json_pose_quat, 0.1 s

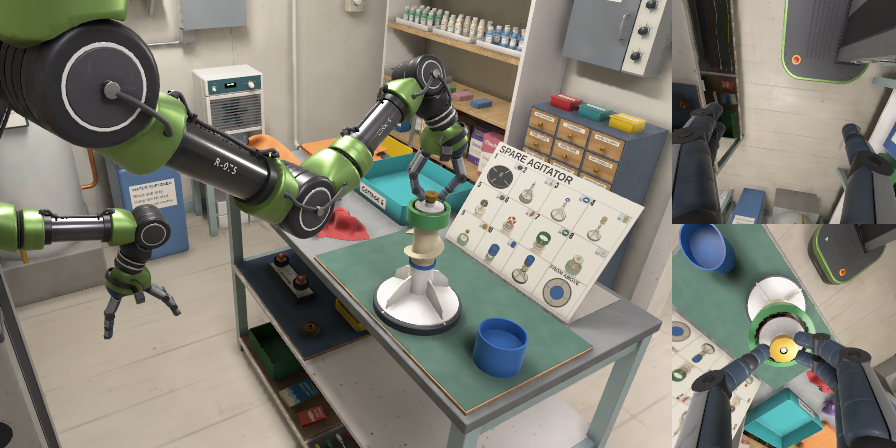R 705 -57 1162, -7 4 -100, -84 53 8, 25, tips 0 -23 145, 12 20 147, -12 19 146. L 152 221 844, 10 0 -99, -99 0 -10, 126, tips 0 75 145, 12 -74 147, -12 -74 147. Base. Camera 33 -791 1645, 45 74 -50, 86 -50 3
{"right": {"position": [0.705, -0.057, 1.162], "rotation": [0.022, 0.482, -0.875, -0.035], "gripper": 0.025, "thumb": [0.000, -0.023, 0.145], "index": [0.012, 0.020, 0.147], "middle": [-0.012, 0.019, 0.146]}, "left": {"position": [0.152, 0.221, 0.844], "rotation": [0.036, -0.706, 0.706, -0.036], "gripper": 0.126, "thumb": [0.000, 0.075, 0.145], "index": [0.012, -0.074, 0.147], "middle": [-0.012, -0.074, 0.147]}, "base": [0.000, 0.000, 0.000]}

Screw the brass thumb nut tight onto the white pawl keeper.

{"right": {"position": [0.706, -0.058, 1.162], "rotation": [0.026, 0.676, -0.736, -0.025], "gripper": 0.007, "thumb": [0.000, -0.015, 0.143], "index": [0.012, 0.013, 0.145], "middle": [-0.012, 0.012, 0.144]}}
